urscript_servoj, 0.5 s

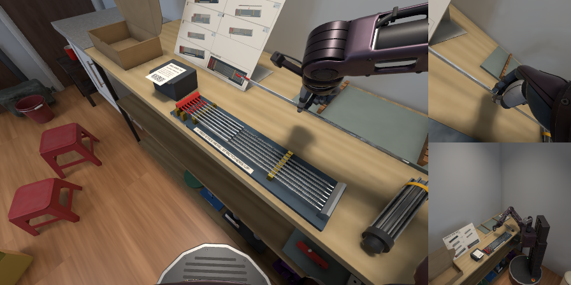R joints 140 41 -137 121 80 -77 117, 480 -211 849, 5 3 -100, 71 -71 1, 1, tips 13 31 104, 20 44 105, 6 46 105, -8 34 53, -18 33 48. Torso joints 432. Base. Head 2 52. Camera 126 1 1146, 62 2 -79, 4 -100 0
servoj([2.4461, 0.7156, -2.3917, 2.1064, 1.3926, -1.3374, 2.0451])
rq_move(250)
set_thumb([0.013, 0.031, 0.104])
set_index([0.020, 0.044, 0.105])
set_middle([0.006, 0.046, 0.105])
set_ring([-0.008, 0.034, 0.053])
set_little([-0.018, 0.033, 0.048])
set_torso([0.432])
set_base([0.000, 0.000, 0.0000])
set_head([0.0354, 0.9068])

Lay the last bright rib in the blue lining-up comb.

servoj([2.4006, 0.3685, -2.3435, 2.0994, 1.5180, -1.2635, 2.3392])
rq_move(255)
set_thumb([0.013, 0.033, 0.103])
set_index([0.020, 0.043, 0.105])
set_middle([0.005, 0.044, 0.104])
set_ring([-0.008, 0.034, 0.052])
set_base([0.000, 0.000, -0.0003])
